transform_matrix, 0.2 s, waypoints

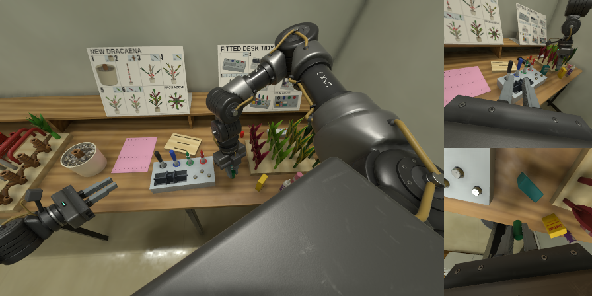R 349 -235 114, -26 0 -97, 5 -100 -1, 18. L 485 144 196, 34 -92 -21, -94 -35 0, 19. Base. Head -32 52. Camera 113 -40 658, 52 -33 -79, -53 -85 0
right matrix: 0.965 0.046 -0.257 0.349 0.047 -0.999 -0.002 -0.235 -0.256 -0.010 -0.967 0.114; gripper: 0.018
left matrix: 0.073 -0.937 0.342 0.485 -0.199 -0.350 -0.916 0.144 0.977 -0.001 -0.212 0.196; gripper: 0.019
base: 0.000 0.000 0.000
head: -0.558 0.906

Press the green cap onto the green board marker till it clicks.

right matrix: 0.963 0.051 -0.263 0.393 0.053 -0.999 -0.001 -0.208 -0.263 -0.013 -0.965 0.155; gripper: 0.000
left matrix: 0.073 -0.937 0.342 0.486 -0.199 -0.350 -0.915 0.145 0.977 -0.001 -0.212 0.196
